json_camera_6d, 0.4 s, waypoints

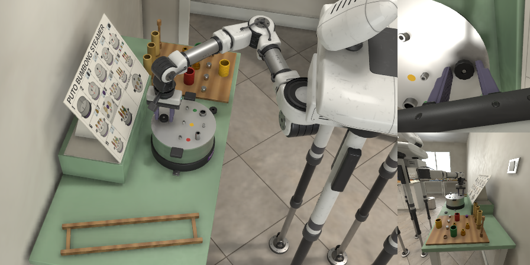R -119 -54 1766, -5 64 77, -98 -17 7, 40. Base. Camera 1481, 5 -63 -77
{"arm": {"position": [-0.119, -0.054, 1.766], "rotation": [-0.172, 0.753, -0.635, -0.984, -0.167, 0.069], "gripper": 0.040}, "base": [0.000, 0.000, 0.000]}

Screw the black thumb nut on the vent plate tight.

{"arm": {"position": [-0.120, -0.054, 1.766], "rotation": [0.636, 0.616, -0.465, -0.770, 0.467, -0.434], "gripper": 0.040}, "base": [0.000, 0.000, 0.000]}
